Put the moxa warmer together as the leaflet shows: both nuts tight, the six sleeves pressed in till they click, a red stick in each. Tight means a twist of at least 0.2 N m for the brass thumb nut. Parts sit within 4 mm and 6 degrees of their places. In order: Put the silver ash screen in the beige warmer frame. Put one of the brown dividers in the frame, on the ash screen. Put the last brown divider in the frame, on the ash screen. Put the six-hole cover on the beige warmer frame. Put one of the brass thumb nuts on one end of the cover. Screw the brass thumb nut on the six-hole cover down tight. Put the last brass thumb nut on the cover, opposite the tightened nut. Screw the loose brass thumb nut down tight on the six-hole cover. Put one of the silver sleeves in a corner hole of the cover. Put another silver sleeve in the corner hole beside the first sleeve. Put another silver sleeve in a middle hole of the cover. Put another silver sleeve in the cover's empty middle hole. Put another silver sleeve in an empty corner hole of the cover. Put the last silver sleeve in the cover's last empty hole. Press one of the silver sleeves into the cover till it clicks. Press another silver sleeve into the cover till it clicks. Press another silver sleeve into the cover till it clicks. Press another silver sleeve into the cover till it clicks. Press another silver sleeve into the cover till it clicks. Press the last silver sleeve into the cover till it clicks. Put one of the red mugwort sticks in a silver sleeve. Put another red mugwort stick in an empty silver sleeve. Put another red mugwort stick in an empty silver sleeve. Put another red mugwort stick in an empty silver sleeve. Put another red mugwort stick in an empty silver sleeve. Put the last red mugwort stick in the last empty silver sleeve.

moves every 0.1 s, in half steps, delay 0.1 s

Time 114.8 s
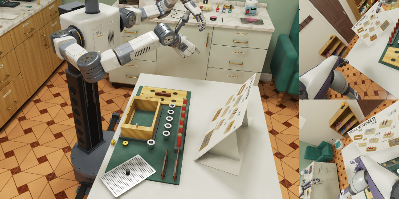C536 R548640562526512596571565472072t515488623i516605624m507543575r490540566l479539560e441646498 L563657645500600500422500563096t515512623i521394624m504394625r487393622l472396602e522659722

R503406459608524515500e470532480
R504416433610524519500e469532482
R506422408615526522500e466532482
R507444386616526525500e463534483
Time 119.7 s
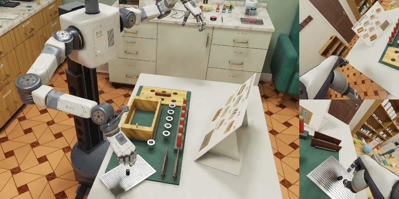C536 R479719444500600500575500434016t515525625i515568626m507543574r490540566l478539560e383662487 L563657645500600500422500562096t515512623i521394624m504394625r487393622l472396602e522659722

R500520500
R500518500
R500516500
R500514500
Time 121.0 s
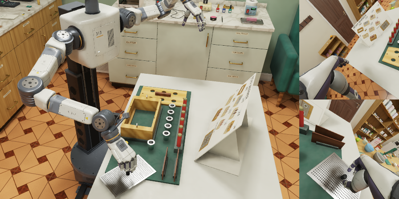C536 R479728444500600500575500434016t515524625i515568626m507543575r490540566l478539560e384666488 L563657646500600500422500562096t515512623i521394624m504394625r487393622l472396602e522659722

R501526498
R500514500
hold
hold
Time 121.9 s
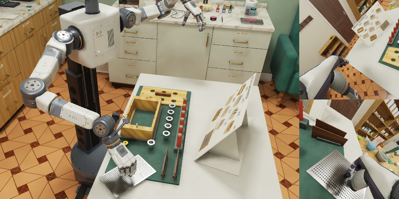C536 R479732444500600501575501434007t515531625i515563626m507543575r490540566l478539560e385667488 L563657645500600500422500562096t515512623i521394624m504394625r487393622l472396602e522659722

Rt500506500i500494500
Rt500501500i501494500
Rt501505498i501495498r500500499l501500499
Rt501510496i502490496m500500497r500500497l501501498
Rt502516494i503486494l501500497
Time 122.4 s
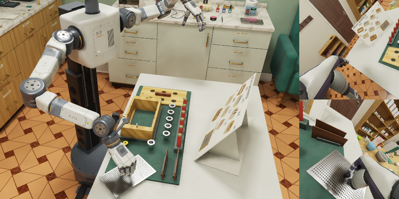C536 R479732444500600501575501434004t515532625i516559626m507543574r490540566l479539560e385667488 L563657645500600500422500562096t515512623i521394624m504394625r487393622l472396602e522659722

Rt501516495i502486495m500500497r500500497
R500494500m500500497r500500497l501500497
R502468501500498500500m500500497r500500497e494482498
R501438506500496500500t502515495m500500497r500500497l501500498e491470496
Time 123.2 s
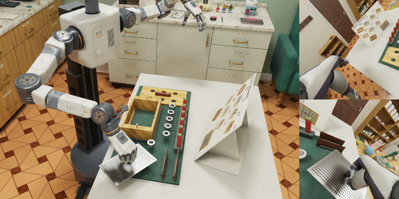C536 R480714451500600500580500440002t515534624i516559625m507544567r490540559l479539554e380660487 L563657645500600500422500562096t515512623i521394624m504394625r487393622l472396602e522659722

R516454598500476500500m500500497l500501498
R517466603502474501500
R516476605502474501500m500501498r499501499
R518482606500474500500e504490498
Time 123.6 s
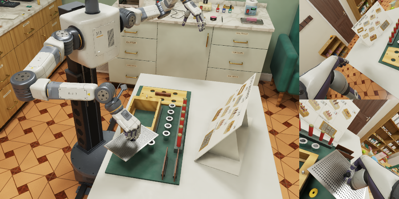C536 R484705472500600500590500456002t515534624i516559626m507544564r490541557l479540552e379658488 L563657645500600500422500562096t515512623i521394624m504394625r487393622l472396602e522659722

R517488608501472498500m500501499r500501499l500501499
R518490609503472499500
R518496609502474501500
R518498609502474501500r500502499l500501500
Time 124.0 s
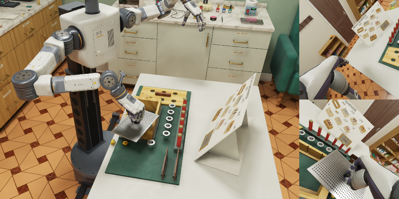C536 R488702495500600500597500475003t515534624i516559626m507545563r490542556l478541551e383658487 L563657645500600500422500562096t515512623i521394624m504394625r487393622l472396602e522659722

R517504608500476500500
R516510605501480498500
R514524594503482499500
R512536575502486501500e539516500
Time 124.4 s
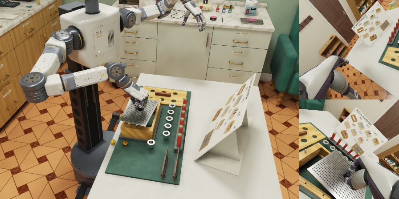C536 R491704518501600500600499491003t515534624i516559626m507545563r490543556l478542551e392661486 L563657645500600500422500562096t515512623i521394624m504394625r487393622l472396602e522659722

R509538544500492500500
R504530519500496500500
R500522507
R499514502501498498500
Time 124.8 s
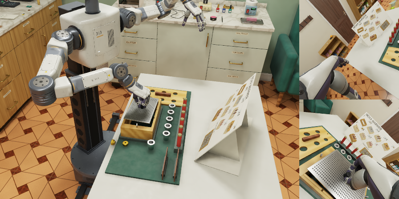C536 R493711527500600500600500497003t515534624i516559626m507545563r490543556l478542551e395664487 L563657645500600500422500562096t515512623i521394624m504394625r487393622l472396602e522659722

R500506500
hold
hold
R498500499500496500500
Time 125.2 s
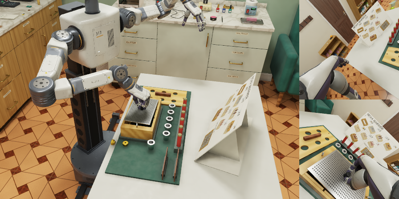C536 R493713527501600501600499498003t515534624i516559626m507545563r490543556l478542551e395664487 L563657645500600500422500562096t515512623i521394624m504394625r487393622l472396602e522659722

R498504496499494497500
R498506496499496497500
R498508496499496497500
hold
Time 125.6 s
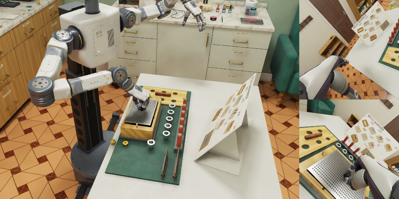C536 R492714526502600500600498501003t515534624i516559626m507545563r490543556l478542551e393665487 L563657645500600500422500562096t515512623i521394624m504394625r487393622l472396602e522659722

R500504500
hold
hold
hold
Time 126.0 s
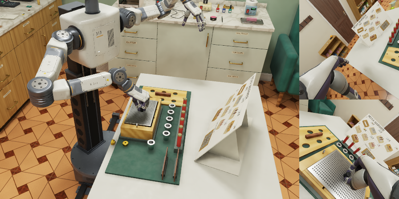C536 R492714526503600500600497502003t515534624i516559626m507545563r490543556l478542551e393665487 L563657645500600500422500562096t515512623i521394624m504394625r487393622l472396602e522659722

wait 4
R499498502502500501500
R499496502
hold
hold
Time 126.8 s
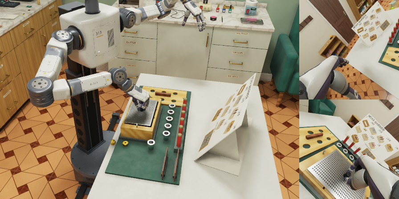C536 R492714526502600501600498502003t515534624i516559626m507545563r490543556l478542551e393665487 L563657645500600500422500562096t515512623i521394624m504394625r487393622l472396602e522659722

R503504499
R504508498
R502510497
R501510498
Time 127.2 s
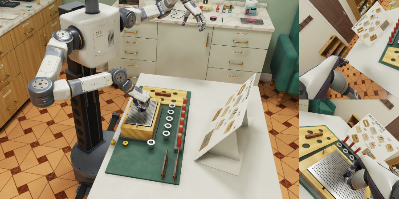C536 R493715526502600501600498502003t515534624i516559626m507545563r490543556l478542551e393665487 L563657645500600500422500562096t515512623i521394624m504394625r487393622l472396602e522659722

hold
R500502500
hold
hold
R500520500
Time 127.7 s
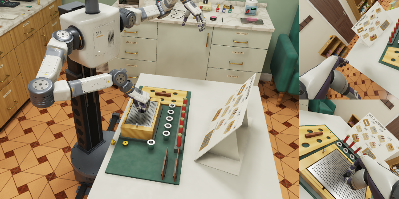C536 R493716526502600501600498502003t515534624i516559626m507545563r490543556l478542551e393666487 L563657645500600500422500562096t515512623i521394624m504394625r487393622l472396602e522659722

R499540502t501514496i502485495
R499550502
R499548502
R497540501
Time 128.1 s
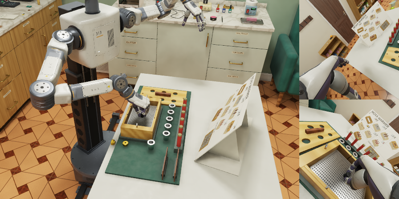C536 R493726526502600501600498502003t515534624i516559626m507545563r490543556l478542551e393670488 L563657645500600500422500562096t515512623i521394624m504394625r487393622l472396602e522659722

R499528502
R500514500
R500504500
hold
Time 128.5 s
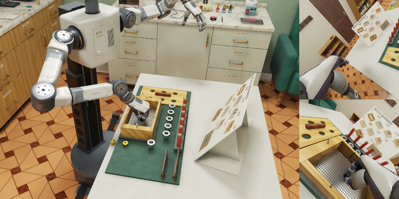C536 R493730526502600501600498502003t515534624i516559626m507545563r490543556l478542551e393672488 L563657645500600500422500562096t515512623i521394624m504394625r487393622l472396602e522659722

hold
Rt501511497i502489496
R500498500t500504499i500496499
R500496500t500499500i500501500
R500492500t500497500i500503500
R500472500t500495500i499505500e501482496
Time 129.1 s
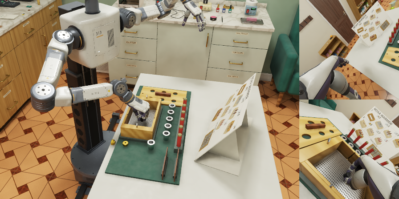C536 R493729526502600501600498502006t515532625i515561626m507545563r490543556l478542551e393672488 L563657645500600500422500562096t515512623i521394624m504394625r487393622l472396602e522659722

R501452498t500492499i499508499m500498503r500498504l501498503e500472493
R506436484t500494500i499506500m500498505l500499503e498466492
R511434466t500497500i500503500m499499508r500498507l500499504
R516450451r500499504l500499502
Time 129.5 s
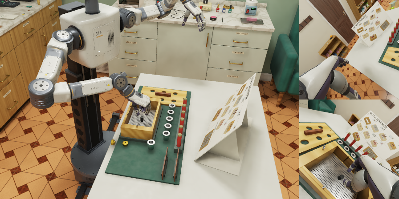C536 R493719524502600501600498502015t515525624i515568625m507543567r490542559l478541553e393667487 L563657646500600500422500563096t515512623i521394624m504394625r487393622l472396602e522659722

R520470446m500500504r500500504l501498504
R518488452m500500502r500500502
R512496465m500500502r500500502l501499503
R506498480m500500502r500500502
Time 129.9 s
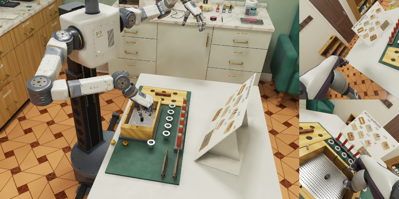C536 R497713513502600501600498502015t515526625i515568626m506543572r490541564l479539558e393663486 L563657645500600500422500562096t515512623i521394624m504394625r487393622l472396602e522659722

Rl500500502
Rm500501502r500499501
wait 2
Rt500496501i500505501m500500504
Rt500485502i501517502m499502520
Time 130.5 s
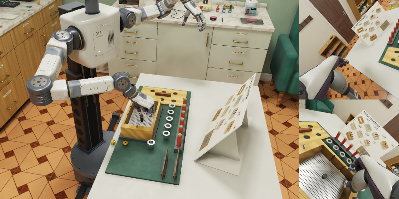C536 R497713512502600501600498502015t515526625i515568626m506544574r490540566l479539560e393663486 L563657645500600500422500562096t515512623i521394624m504394625r487393622l472396602e522659722

Rt500472501i504529501m498523542
Rt500468498i508531498m498552546
Rt501476496i506521496m501559530
Ri505510497m502537509
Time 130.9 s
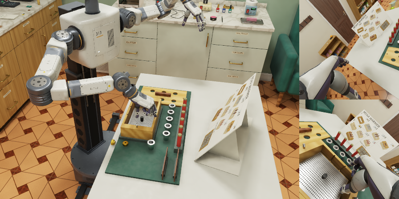C536 R497713512502600501600498502076t515496625i520599626m504576623r490540566l479539560e393663486 L563657645500600500422500562096t515512623i521394624m504394625r487393622l472396602e522659722

Rm502519499
Rm501507499
Rm500505500
hold
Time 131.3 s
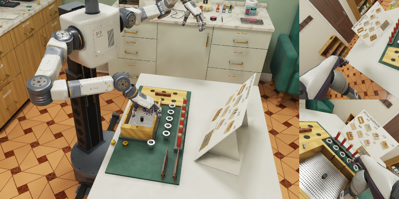C536 R497713512502600501600498502096t515488623i523603625m506605625r490540566l479539560e393663486 L563657645500600500422500562096t515512623i521394624m504394625r487393622l472396602e522659722

hold
R502488494t500508502i500497500m500495500
R504478486501502498500t500518502i500490500m500488500
R510474471m500488500
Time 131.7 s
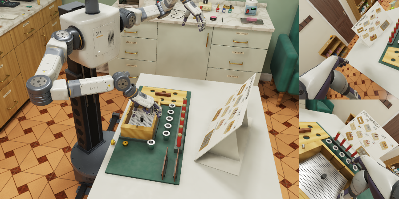C536 R498710511503600501600497501089t516495624i523598627m506601625r490540566l479539560e393662486 L563657645500600500422500562096t515512623i521394624m504394625r487393622l472396602e522659722

R515480457500504500500t499512500m500488500
R518484447498504499500t499510500i501493499m500488500
R522490442498506499500t500512500i500489500m500488500
R521494440499506497500t500512500i500488500m500488500e513492499
